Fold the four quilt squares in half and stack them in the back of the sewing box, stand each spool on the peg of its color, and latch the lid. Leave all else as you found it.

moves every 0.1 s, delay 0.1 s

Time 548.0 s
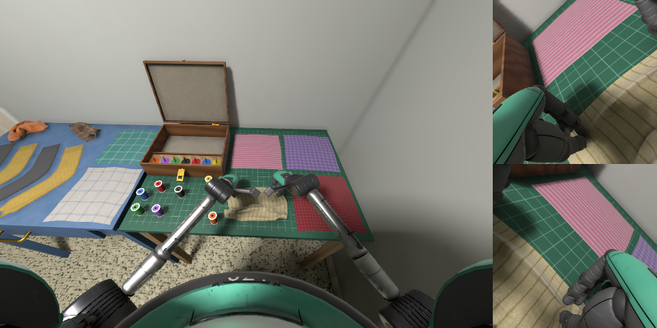C550 R532652338498600500477499597006t515530623i521547624m504555625r488547622l472549610e577604238 L489651334503600500489500401005t515457625i521444626m504430626r487453622l472451609e431606243 E500548

Rm500496500 Lt500495497i500505499m500503499r500491500l501491500
Rt500505499i500497499m500496499 Lt501491496i500508498m500505499r500494500l501493500
Lt501492497l500496500
Rm500497500
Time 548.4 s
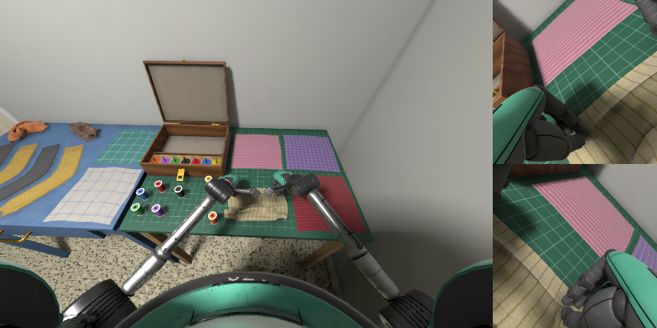C550 R532652338498600500477500597002t515532623i521546624m504552625r488547622l473549610e577604238 L489651334503600500489500401000t514454624i521447626m504434625r487446622l473444609e431606243 E500548

Rt500505499 L500501500m500501500
hold
Rm500498499
Rt500505499
hold
hold
hold
hold
hold
L500502500
hold
L500501500
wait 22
L500498500t502494498
L500495500t502502500i499500500r500496500l500496500
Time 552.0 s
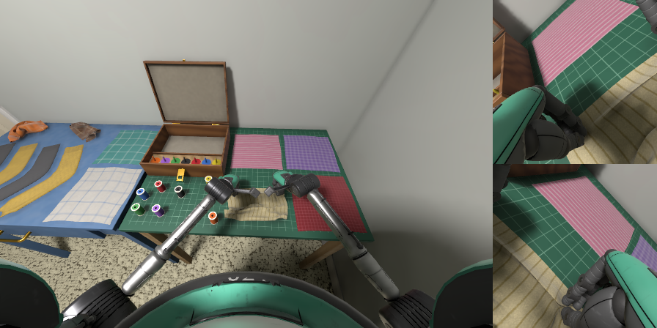C550 R532652338498600500477500597001t515532624i521546624m504550625r488547622l473549610e577604238 L489651334503600500489500401000t514454624i522447626m504436625r487446622l472444609e431606243 E500548

L500493500t501512500i500492500r500491500l501493500
L500493501t501516500i500488501m500500501l500492500
Li500491500r500493500l500493500
Ll500495500
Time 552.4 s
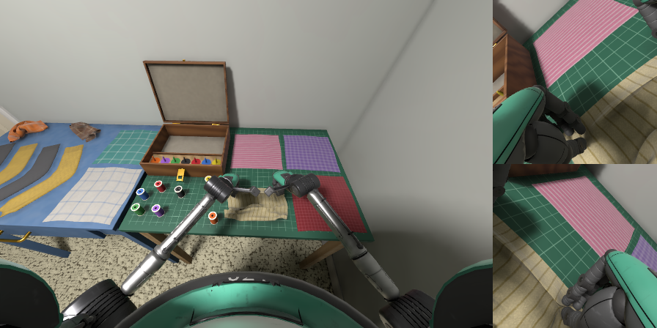C550 R532652337498600500477500597001t515532624i521546624m504550625r488547622l473549610e577604238 L489649334503600500489500401014t515466624i522438626m504435625r487438621l472437609e431606243 E500548

hold
hold
L500499499t500502500i500498500m500499500r500498500l500498500
Lt500507500i500493500m500493500r500493500l500493500
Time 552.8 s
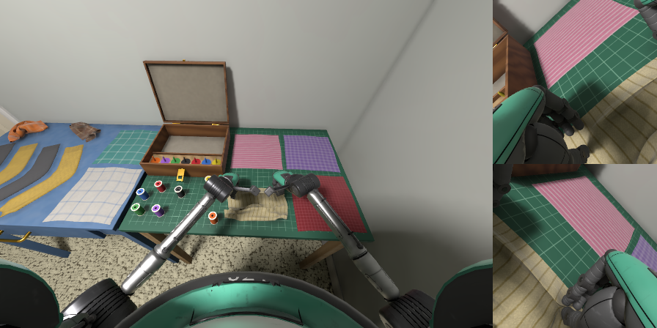C550 R532652337498600500477500597001t515532624i521546624m504550624r488547622l473549610e577604238 L489648334503600500489500401020t515471624i521436626m504435626r487435621l472433609e431606243 E500548

L500500498t500513500i500487500m500488500r500489500l500488500
L500500498t500514500i500486500m500486500r500486500l500488500
L500499498501500500500l500491500
L500499497
